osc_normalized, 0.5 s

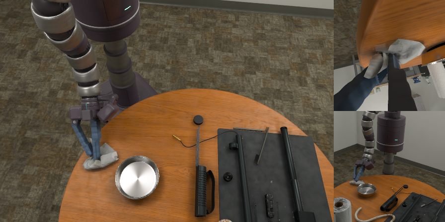R 498 -384 21, 68 -45 -59, 62 78 12, 2. Camera 908 -385 873, -40 33 -86, 62 79 1

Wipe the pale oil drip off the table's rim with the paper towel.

[-0.169, 0.202, -0.003, 0.006, 0.009, 0.034, 1.00]
